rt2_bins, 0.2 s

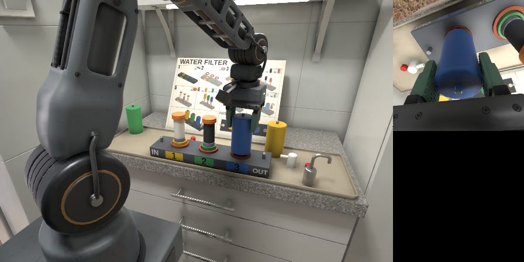R 438 -172 135, 0 0 -100, 15 99 0, 55. Camera -133 -261 364, 85 33 -40, 36 -93 -2

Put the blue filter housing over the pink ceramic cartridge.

0 128 128 128 128 128 123 65
